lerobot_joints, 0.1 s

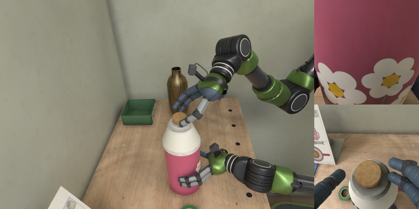R joints -36 37 103 29 -83 101, 625 209 297, 70 29 -66, 33 -94 -6, 62, tips 0 -40 145, 12 40 147, -12 39 147. L joints 4 -9 109 65 -39 32, 630 207 79, 97 16 -18, 16 -99 0, 104, tips 0 59 145, 12 -62 146, -12 -62 146. Torso joints 618. Camera 507 735 686, 28 -79 -54, -96 -26 -11
{"right_j1.pos": -35.9, "right_j2.pos": 37.1, "right_j3.pos": 102.6, "right_j4.pos": 29.1, "right_j5.pos": -82.6, "right_j6.pos": 101.1, "right_grip.pos": 49, "right_thumb_x.pos": 0.0, "right_thumb_y.pos": -39.9, "right_thumb_z.pos": 145.2, "right_index_x.pos": 11.5, "right_index_y.pos": 39.9, "right_index_z.pos": 147.0, "right_middle_x.pos": -11.5, "right_middle_y.pos": 38.9, "right_middle_z.pos": 146.8, "left_j1.pos": 3.6, "left_j2.pos": -9.3, "left_j3.pos": 108.6, "left_j4.pos": 64.6, "left_j5.pos": -38.8, "left_j6.pos": 32.5, "left_grip.pos": 82, "left_thumb_x.pos": 0.0, "left_thumb_y.pos": 59.2, "left_thumb_z.pos": 145.3, "left_index_x.pos": 11.5, "left_index_y.pos": -61.7, "left_index_z.pos": 146.3, "left_middle_x.pos": -11.5, "left_middle_y.pos": -61.9, "left_middle_z.pos": 146.3, "t1.pos": 617.8}

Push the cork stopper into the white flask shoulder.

{"right_j1.pos": -35.4, "right_j2.pos": 43.4, "right_j3.pos": 96.4, "right_j4.pos": 29.6, "right_j5.pos": -90.1, "right_j6.pos": 109.5, "right_grip.pos": 57, "right_thumb_x.pos": 0.0, "right_thumb_y.pos": -44.5, "right_thumb_z.pos": 145.4, "right_index_x.pos": 11.5, "right_index_y.pos": 44.1, "right_index_z.pos": 146.8, "right_middle_x.pos": -11.5, "right_middle_y.pos": 44.1, "right_middle_z.pos": 146.6, "left_j1.pos": 3.6, "left_j2.pos": -9.4, "left_j3.pos": 108.7, "left_j4.pos": 64.6, "left_j5.pos": -38.9, "left_j6.pos": 32.6, "left_grip.pos": 70, "left_thumb_x.pos": 0.0, "left_thumb_y.pos": 12.3, "left_thumb_z.pos": 141.3, "left_index_x.pos": 11.5, "left_index_y.pos": -23.3, "left_index_z.pos": 146.0, "left_middle_x.pos": -11.5, "left_middle_y.pos": -25.8, "left_middle_z.pos": 145.5, "t1.pos": 617.9}
